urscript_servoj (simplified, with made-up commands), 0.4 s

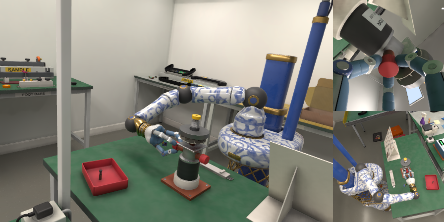R joints 71 94 69 74 3 87 -122, 504 -69 880, -1 100 0, -18 0 98, 23, tips 0 -19 146, 17 10 146, -17 10 145. Torso joints 477. Base. Camera 1114 425 1225, -71 -65 -27, -70 71 12
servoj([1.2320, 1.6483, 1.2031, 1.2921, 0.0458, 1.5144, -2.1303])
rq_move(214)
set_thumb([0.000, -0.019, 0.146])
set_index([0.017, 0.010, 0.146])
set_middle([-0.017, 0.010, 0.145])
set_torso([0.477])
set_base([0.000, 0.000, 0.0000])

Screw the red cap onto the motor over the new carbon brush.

servoj([1.2245, 1.6314, 1.1812, 1.3038, 0.0691, 1.5019, -2.0579])
rq_move(242)
set_thumb([0.000, -0.004, 0.138])
set_index([-0.001, -0.001, 0.136])
set_middle([0.001, 0.000, 0.135])
set_base([0.000, 0.000, -0.0003])
